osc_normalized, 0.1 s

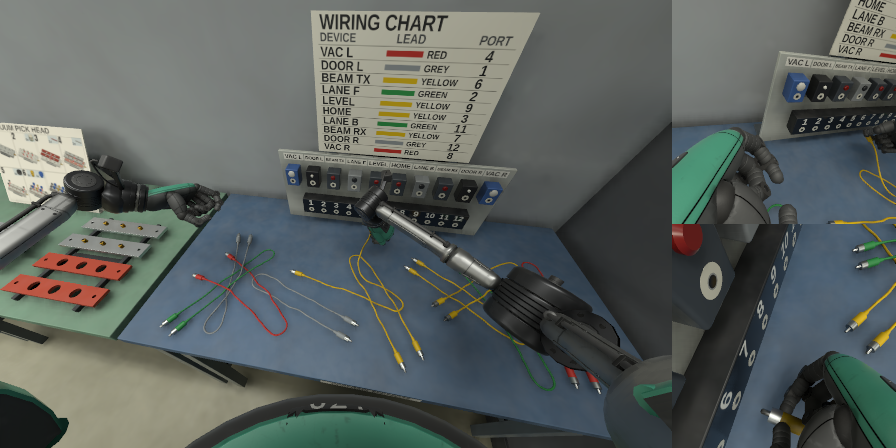R 585 -115 61, 55 32 -77, -18 -85 -49, 1, tips 18 34 106, 19 56 109, 6 45 63, -10 42 56, -22 41 51. L 482 290 216, -22 -73 -65, -97 24 5, 11, tips 17 -28 106, 17 -66 108, 6 -43 74, -10 -40 66, -22 -39 60. Base. Head 0 45. Camera 89 0 595, 70 0 -72, 0 -100 0

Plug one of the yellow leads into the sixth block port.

[0.030, -0.011, 0.006, -0.004, -0.032, 0.004, 1.00, 0.000, 0.000, 0.000, 0.000, 0.000, 0.000, 0.000, 0.000, 0.000, 0.000, 0.000, 0.000, 0.000, 0.000, 0.000, 0.000, 0.000, 0.000, 0.000, 0.000, 0.000, 0.76, 0.000, 0.000, 0.000, 0.000, 0.000, 0.000, 0.000, 0.000, 0.000, 0.000, 0.000, 0.000, 0.000, 0.000, 0.000, 0.000, 0.000, 0.000, 0.000, 0.000]
